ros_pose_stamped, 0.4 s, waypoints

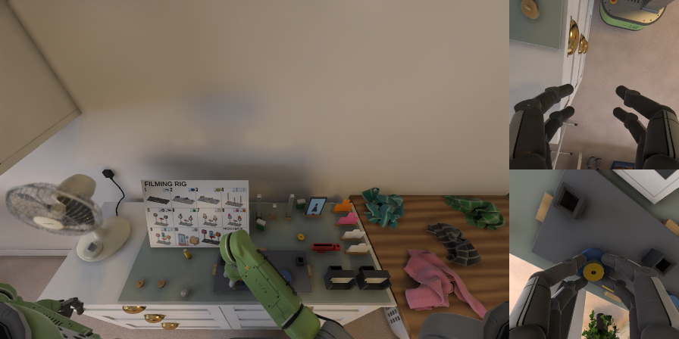R 350 51 53, 0 0 -100, 55 -84 0, 20, tips 18 -18 146, 18 18 147, -18 19 146, -18 -18 147. L 196 550 103, 0 0 -100, -99 -16 0, 59, tips 18 38 146, 18 -37 147, -18 -37 147, -18 37 147. Base. Camera 114 2 830, 72 0 -70, 0 -100 0
right_pose: {position: {x: 0.3495, y: 0.0506, z: 0.0529}, orientation: {x: 0.958, y: 0.287, z: 0.001, w: 0.001}}
right_gripper: {position: 0.0204}
right_thumb: {thumb_x: 0.0183, thumb_y: -0.0181, thumb_z: 0.1463}
right_index: {index_x: 0.0184, index_y: 0.0183, index_z: 0.1467}
right_middle: {middle_x: -0.0184, middle_y: 0.0186, middle_z: 0.1465}
right_ring: {ring_x: -0.0184, ring_y: -0.0178, ring_z: 0.1466}
left_pose: {position: {x: 0.1956, y: 0.5497, z: 0.1034}, orientation: {x: 0.763, y: -0.647, z: 0.001, w: 0.002}}
left_gripper: {position: 0.0586}
left_thumb: {thumb_x: 0.0179, thumb_y: 0.0377, thumb_z: 0.1464}
left_index: {index_x: 0.0184, index_y: -0.0368, index_z: 0.1466}
left_middle: {middle_x: -0.0184, middle_y: -0.0374, middle_z: 0.1466}
left_ring: {ring_x: -0.0184, ring_y: 0.0375, ring_z: 0.1468}
base: {forward: 0.0000, left: 0.0000, turn_left: 0.000}

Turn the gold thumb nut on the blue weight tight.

right_pose: {position: {x: 0.3495, y: 0.0504, z: 0.0528}, orientation: {x: 0.801, y: 0.599, z: 0.000, w: 0.001}}
right_gripper: {position: 0.0089}
right_thumb: {thumb_x: 0.0183, thumb_y: -0.0123, thumb_z: 0.1463}
right_index: {index_x: 0.0184, index_y: 0.0113, index_z: 0.1467}
right_middle: {middle_x: -0.0184, middle_y: 0.0116, middle_z: 0.1466}
right_ring: {ring_x: -0.0184, ring_y: -0.0108, ring_z: 0.1467}
left_pose: {position: {x: 0.1957, y: 0.5497, z: 0.1033}, orientation: {x: 0.763, y: -0.647, z: 0.001, w: 0.002}}
left_gripper: {position: 0.0585}
left_thumb: {thumb_x: 0.0179, thumb_y: 0.0376, thumb_z: 0.1464}
left_index: {index_x: 0.0184, index_y: -0.0372, index_z: 0.1467}
left_middle: {middle_x: -0.0184, middle_y: -0.0375, middle_z: 0.1466}
left_ring: {ring_x: -0.0184, ring_y: 0.0377, ring_z: 0.1466}
base: {forward: 0.0001, left: 0.0000, turn_left: 0.000}
